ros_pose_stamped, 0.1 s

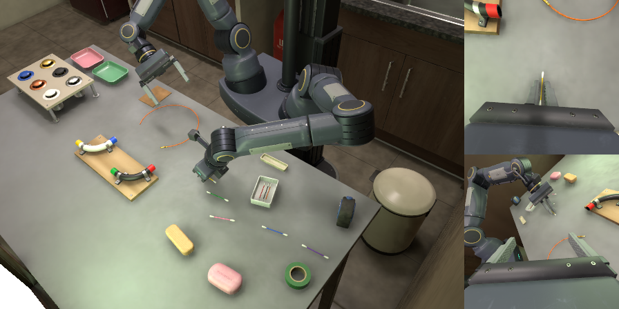R 413 -106 165, 7 86 -50, 85 -31 -43, 110. L 490 127 16, 3 -45 -89, -100 -7 0, 10. Camera 874 746 901, -41 -52 -75, -73 68 -7
right_pose: {position: {x: 0.4131, y: -0.1059, z: 0.1647}, orientation: {x: -0.764, y: -0.406, z: -0.271, w: 0.422}}
right_gripper: {position: 0.1100}
left_pose: {position: {x: 0.4899, y: 0.1266, z: 0.0156}, orientation: {x: 0.711, y: -0.664, z: 0.172, w: 0.160}}
left_gripper: {position: 0.0105}

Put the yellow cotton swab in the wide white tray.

left_pose: {position: {x: 0.4898, y: 0.1265, z: 0.0157}, orientation: {x: 0.711, y: -0.663, z: 0.172, w: 0.159}}
left_gripper: {position: 0.0000}
